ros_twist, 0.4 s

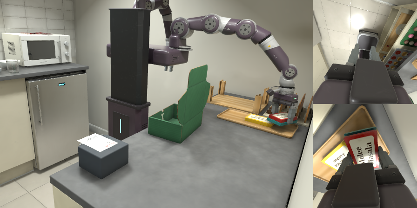R 140 -729 60, 0 -6 -100, -49 -87 5, 74. L 434 113 142, -3 0 -100, 1 -100 0, 34. Base. Camera -1066 -829 443, 78 54 -31, 58 -81 5

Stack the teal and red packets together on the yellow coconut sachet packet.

right_twist: {linear: {x: 0.031, y: 0.073, z: 0.007}, angular: {x: 0.07, y: -0.07, z: -1.62}}
right_gripper: {position: 0.072}
left_twist: {linear: {x: 0.000, y: 0.000, z: 0.000}, angular: {x: 0.00, y: 0.00, z: 0.00}}
left_gripper: {position: 0.034}
cmd_vel: {linear: {x: 0.000, y: 0.000}, angular: {z: 0.000}}
